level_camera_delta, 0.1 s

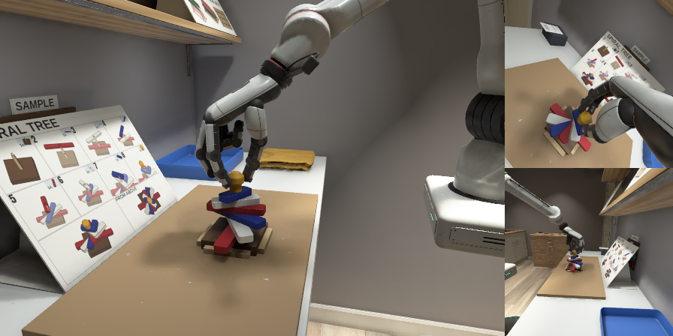R -33 195 631, 1 100 0, -100 1 -7, 22, tips 11 44 177, 44 83 178, 15 92 176, -14 59 87, -31 57 79. Base. Camera 354, 0 28 96, 100 0 0

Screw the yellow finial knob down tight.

R500500500500500500483t508516497i494491498m498489498r500500500l500500500 B500500500
